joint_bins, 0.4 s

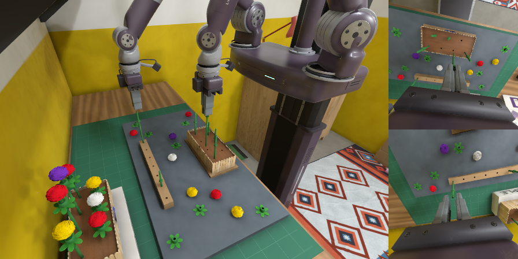R joints -3 48 16 74 1 42 4, 544 -160 222, 0 1 -100, 2 100 1, 18. L joints -31 22 29 108 -1 22 30, 350 20 239, -1 1 -100, 2 100 1, 5. Torso joints 881. Base. Camera 643 526 564, -36 -74 -57, -90 44 0

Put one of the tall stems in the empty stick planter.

129 130 127 126 128 129 127 48 128 129 129 127 128 127 128 0 128 128 128 128
